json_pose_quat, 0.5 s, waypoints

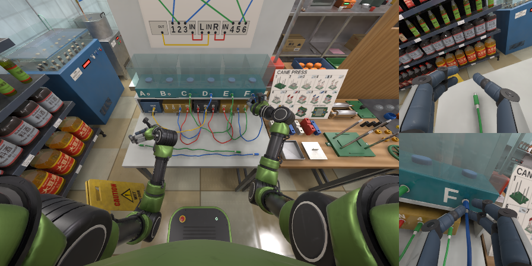R 711 -317 993, 97 -7 -23, 1 -94 35, 5, tips 0 -8 145, 12 19 147, -12 9 145. L 491 335 926, 7 94 -34, 90 -20 -38, 26, tips 0 22 145, 12 -21 146, -12 -21 147. Base. Head 0 55. Camera 103 0 1503, 57 0 -82, 0 -100 0
{"right": {"position": [0.711, -0.317, 0.993], "rotation": [0.138, 0.777, 0.116, 0.604], "gripper": 0.005, "thumb": [0.000, -0.008, 0.145], "index": [0.012, 0.019, 0.147], "middle": [-0.012, 0.009, 0.145]}, "left": {"position": [0.491, 0.335, 0.926], "rotation": [0.469, -0.702, -0.421, -0.331], "gripper": 0.026, "thumb": [0.000, 0.022, 0.145], "index": [0.012, -0.021, 0.146], "middle": [-0.012, -0.021, 0.147]}, "base": [0.000, 0.000, 0.000], "head": [-0.002, 0.958]}

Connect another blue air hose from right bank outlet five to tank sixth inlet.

{"right": {"position": [0.736, -0.319, 0.990], "rotation": [0.164, 0.771, 0.137, 0.599], "gripper": 0.000, "thumb": [0.000, 0.002, 0.141], "middle": [-0.012, -0.012, 0.134]}, "left": {"position": [0.490, 0.336, 0.927], "rotation": [0.470, -0.702, -0.421, -0.331], "gripper": 0.027, "thumb": [0.000, 0.023, 0.146], "middle": [-0.012, -0.022, 0.147]}, "base": [-0.001, 0.000, -0.001]}
